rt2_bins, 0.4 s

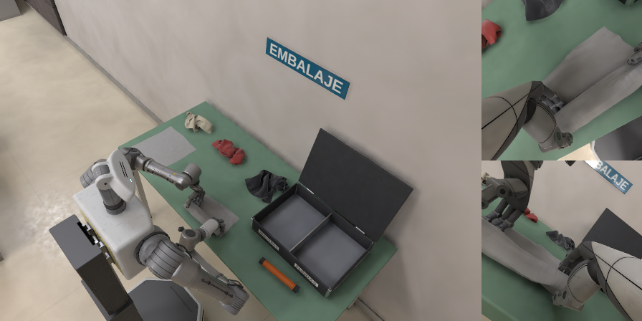R 452 -48 28, 40 2 -92, 91 4 40, 33, tips 14 24 134, 25 73 136, 7 73 135, -12 66 131. L 450 144 35, -60 -3 -80, -80 -3 60, 45, tips 14 -20 134, 25 -82 136, 7 -82 135, -11 -81 132. Base. Camera -128 -791 1603, 47 47 -75, 73 -69 2

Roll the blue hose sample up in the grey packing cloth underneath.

0 130 128 129 128 159 129 210 128 129 128 128 128 128 128 128 128 128 128 128 128 128 129 130 115 128 120 127 131 128 128 126 128 128 125 128 128 124 128 128 128 128
